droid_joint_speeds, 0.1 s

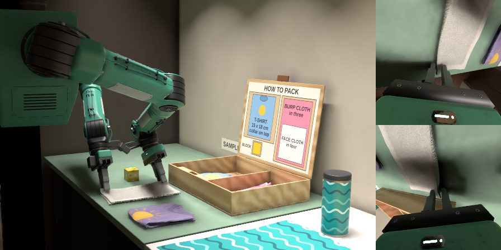R joints 72 -20 -116 63 -109 90 -97, 489 156 27, 19 -42 -89, -11 89 -44, 16. L joints 66 52 -125 134 29 -42 110, 276 135 26, 4 -44 -90, 9 -89 44, 16. Torso joints 730. Base. Camera -74 -1432 493, 38 91 -15, 92 -39 0

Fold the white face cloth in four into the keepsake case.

[-0.01, -0.02, 0.01, -0.03, -0.01, -0.03, 0.00, 0.85, 0.00, 0.03, -0.01, 0.02, -0.01, -0.03, -0.02, 0.85, 0.000, 0.000, 0.000, 0.00]
